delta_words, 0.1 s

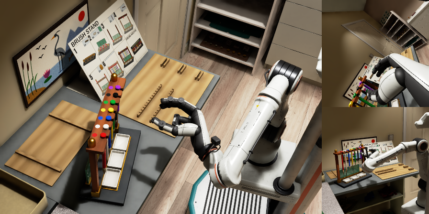R 67 968 888, -94 -1 35, 35 0 94, 60, tips 21 26 177, 34 107 178, 9 107 178, -14 57 94, -30 55 84. Base. Camera 2159, 5 73 69, 100 -7 0

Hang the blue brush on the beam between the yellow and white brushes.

done
